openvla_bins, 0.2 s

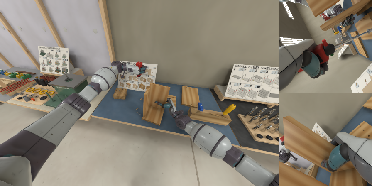R 155 65 799, -92 -25 29, 38 -62 68, 11, tips 20 39 153, 27 71 155, 6 71 154. L 57 -218 813, 85 -32 42, -53 -47 71, 0, tips 13 -55 141, 27 -38 131, 8 -43 97. Base. Head 13 41. Camera 1442, 0 -76 -66

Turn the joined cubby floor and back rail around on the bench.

132 121 135 104 122 135 0 128 128 128 128 128 128 128 128 128 128 128 128 128 128 128 0 128 128 128 128 128 128 128 128 128 128 128 128 128 128
